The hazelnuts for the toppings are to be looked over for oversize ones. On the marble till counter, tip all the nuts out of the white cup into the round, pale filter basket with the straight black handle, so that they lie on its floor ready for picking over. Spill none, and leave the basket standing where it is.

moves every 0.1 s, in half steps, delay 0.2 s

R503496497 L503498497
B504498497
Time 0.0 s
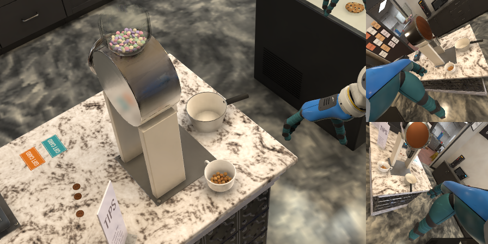C548 R598723542500600500404500527096t515488623i521606624m504606625e705679550 L557723433500600500596500473096t515512623i521394624m504394625e588711351

B515492489
B530484480
B541478472
B547474467
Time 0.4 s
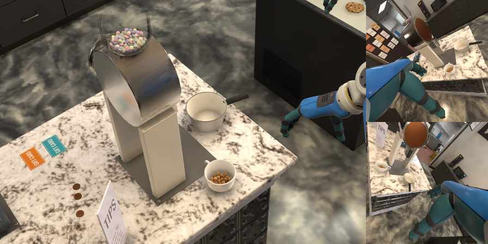C548 R599721545500600501404499529096t515488623i521606624m504606625e704678551 L556722436500600501596501471096t515512623i521394624m504394625e585711354

L492502523 B547474467
B541478472
B529485479
B515492489
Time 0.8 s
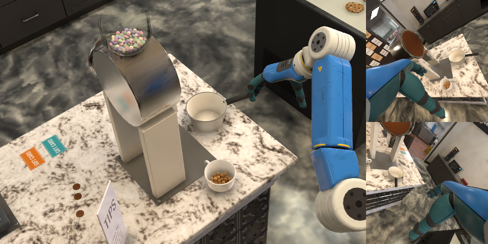C548 R592724572501600499407501537096t515488623i521606624m504606625e701679565 L539724468501600499593499463096t515512623i521394624m504394625e564711380

hold
hold
hold
hold
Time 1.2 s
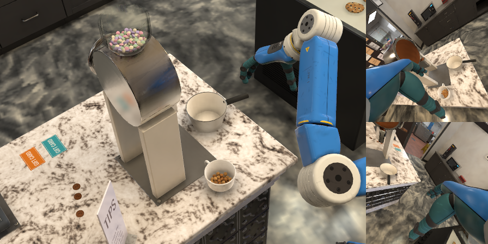C548 R594723580500600499408500540096t515488623i521606624m504606625e700679572 L538722477500600499592500460096t515512623i521394624m504394625e556711390

hold
hold
hold
hold
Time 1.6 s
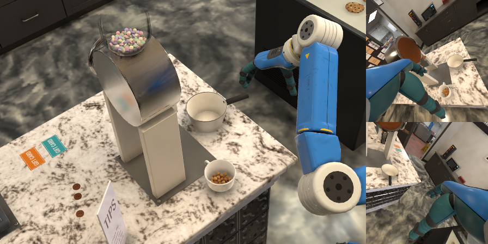C548 R593723577500600500408500540096t515488623i521606624m504606625e699678571 L536723475500600500592500460096t515512623i521394624m504394625e556711390

hold
hold
L490518482506498499500
L480540472512496498500
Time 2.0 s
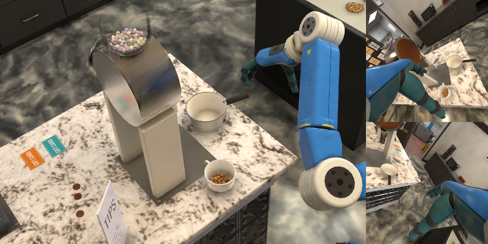C548 R594723579500600500408500540096t515488623i521606624m504606625e700679571 L538722476500600500592500460096t515512623i521394624m504394625e556711391

L470566457520492498500
L464582447526488497500
L460594440530486497500
L458598439534486495500
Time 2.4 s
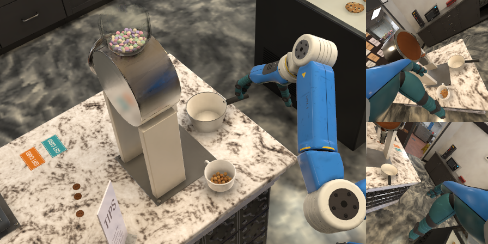C548 R593723579500600500408500540096t515488623i521606624m504606625e700678571 L533732471501600510593503464096t515512623i521394624m504394625e558717383

L457600441537486496500
L459602445537484496500
L462600450537484496500e566552428
L465596457537484496500e559546445
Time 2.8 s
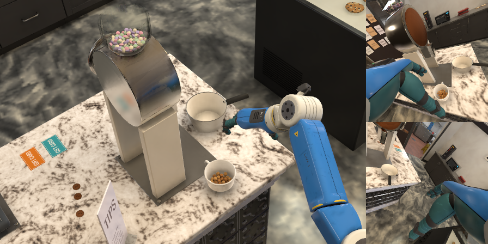C548 R593722578500600500408500540096t515488623i521606624m504606625e700679571 L524752460502594533596507475096t515512623i521394624m504394625e568731363

L466590462539484497500e557556458
L468588467539484497500e552562470
L472580474538484495500e546570484
L477574478538484495500e543574495
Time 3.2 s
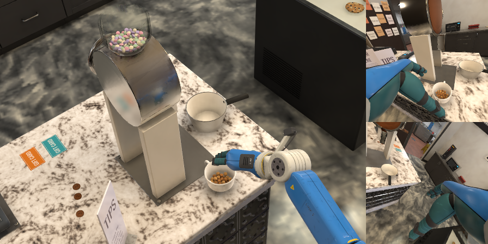C548 R593723578500600500408500540096t515488623i521606624m504606625e700678571 L516772453500582557599509488096t515512623i521394624m504394625e580741350

L480570484538482495500e545582503
L483566489539482497500e543586513
L486560496539482497500
L489556501537484496500
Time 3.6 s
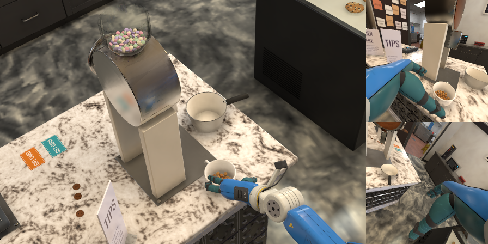C548 R593723578500600500408500540096t515488623i521606624m504606625e699678571 L511786450495565576600506501096t515512623i521394624m504394625e590755348

L492544507532486496500
L495536507529488498500
L499524510520490498500
L499516510513494500500
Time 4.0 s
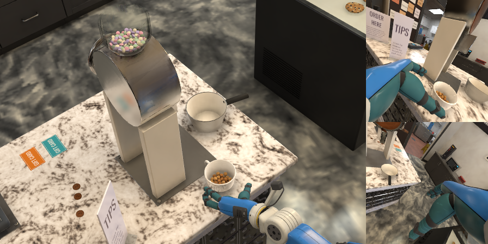C548 R593723578500600500408500540096t515488623i521606624m504606625e699678571 L508796451488544589599502512096t515512623i521394624m504394625e598772353

L501508506
L501502502
hold
hold
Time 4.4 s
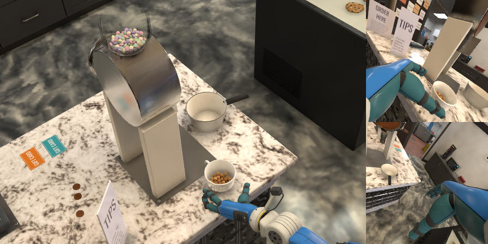C548 R593723578500600500408500540096t515488623i521606624m504606625e699678571 L508800452485537592599500516096t515512623i521394624m504394625e602779357

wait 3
L504494498
L504492498
hold
hold
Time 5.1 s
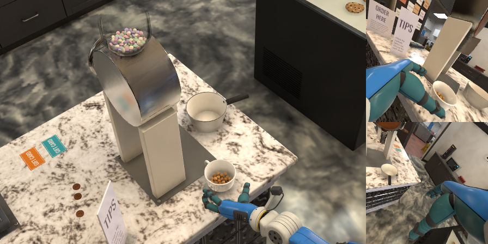C548 R593723578500600500408500540096t515488623i521606624m504606625e699678571 L508799452485537592599500516096t515512623i521394624m504394625e602779358

hold
L499508512
L498518526
L494530544
L491538555499498498500
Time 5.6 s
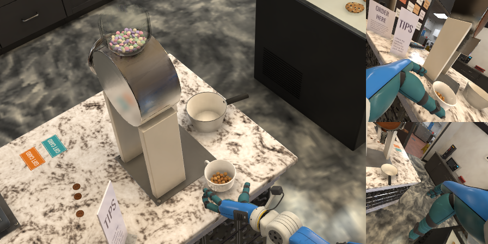C548 R593723578500600500408500540096t515488623i521606624m504606625e699678571 L508800453485537592599500516096t515512623i521394624m504394625e602780358

L490536562
L492530557
L495522546
L498516535
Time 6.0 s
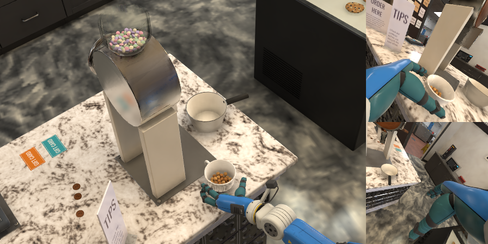C548 R593723578500600500408500540096t515488623i521606624m504606625e699678571 L506807463485537591599499517096t515512623i521394624m504394625e600787369

L498508522
L499502512
L501498506
L501498502
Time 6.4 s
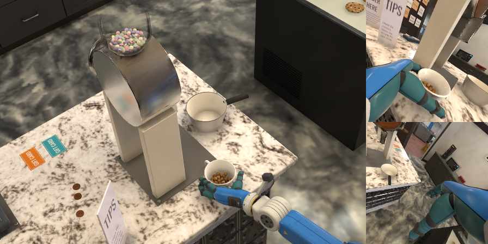C548 R593723578500600500408500540096t515488623i521606624m504606625e699678571 L505811471485538591599499517096t515512623i521394624m504394625e599790377

hold
Lt500495501m500506500
Lt500489501m500512500
Lt500488501m500512500
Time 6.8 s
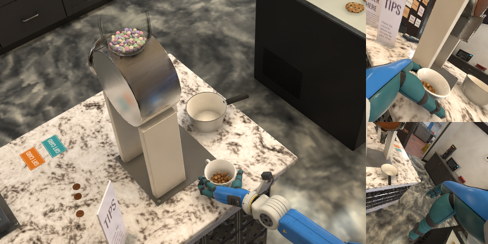C548 R593723578500600500408500540096t515488623i521606624m504606625e699678571 L504811472485538591599499517096t515512623i521394624m504394625e599791378

Lt500487500m500512500
Lt500488500m500512500
Lt500495501i500505502m500501500
Lt501485501i500513504m500504500
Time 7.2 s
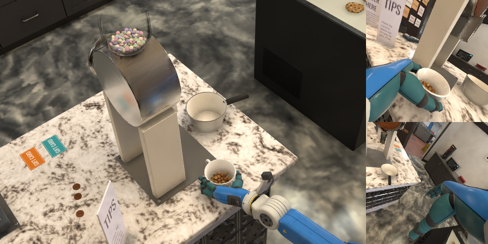C548 R593723578500600500408500540096t515488623i521606624m504606625e699678571 L504811472485538591599499517086t515501624i521394624m504406625e599791378

Lt501473500i499520505m500508500
L502494499t501469499i499519504m500510499
L502484499t502468498i499519504m500511499
L502468499
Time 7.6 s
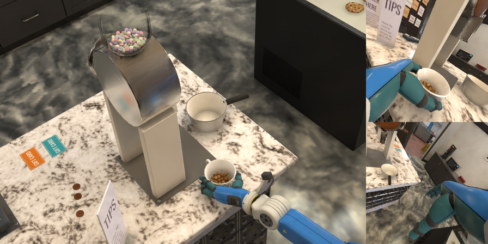C548 R593723578500600500408500540096t515488623i521606624m504606625e699678571 L504811472485538591599499517082t515499624i521397625m504407626e599791378

L502448499501500502500
L504438498
L503446496
L503462496e488488491
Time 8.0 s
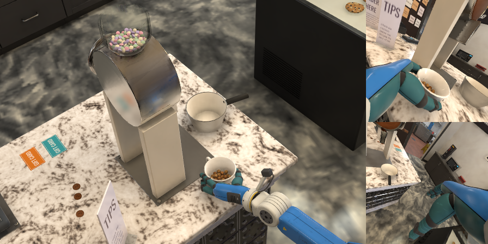C548 R593723578500600500408500540096t515488623i521606624m504606625e699678571 L504807472485538591599499517081t514499624i521398625m504408625e599790377

L501478497
hold
L502496499
hold
